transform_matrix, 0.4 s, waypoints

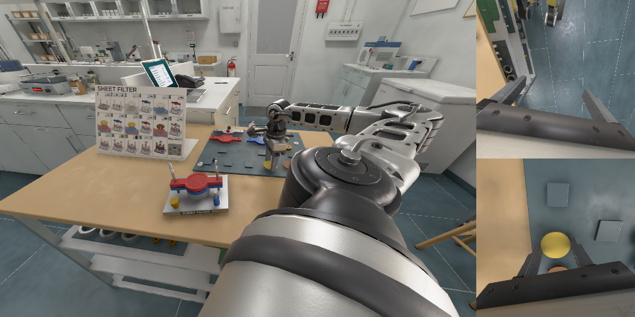R 200 -574 830, 0 0 -100, 60 -80 0, 54. L 406 224 1171, 0 0 -100, 0 100 0, 110. Base. Head -62 36. Camera 81 -77 1212, 38 -71 -59, -88 -47 0
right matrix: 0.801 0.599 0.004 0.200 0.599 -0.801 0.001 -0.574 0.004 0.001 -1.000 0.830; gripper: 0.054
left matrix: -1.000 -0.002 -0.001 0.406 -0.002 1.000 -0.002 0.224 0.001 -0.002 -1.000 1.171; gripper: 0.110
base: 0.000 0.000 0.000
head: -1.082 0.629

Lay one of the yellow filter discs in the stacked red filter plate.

right matrix: 0.806 0.592 0.005 0.207 0.592 -0.806 0.000 -0.563 0.004 0.003 -1.000 0.891; gripper: 0.044
